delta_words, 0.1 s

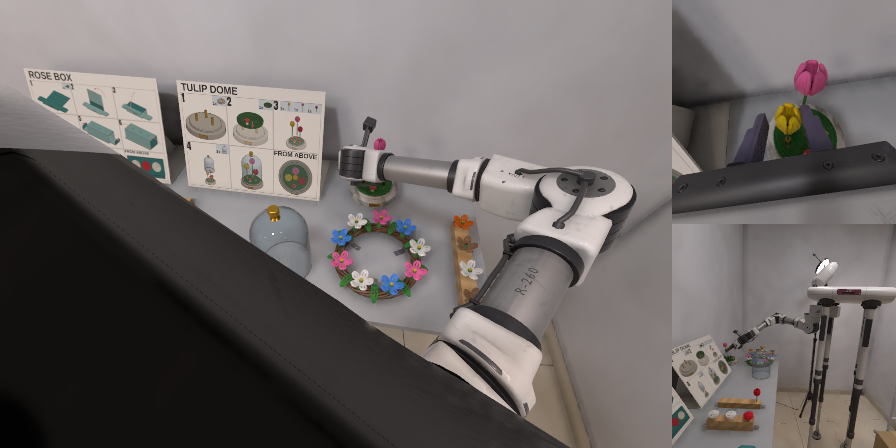R 83 512 638, 19 58 79, 98 -12 -15, 40. Base. Head 34 52. Camera 637, 0 78 62, 100 0 0

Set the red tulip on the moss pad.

R right 0
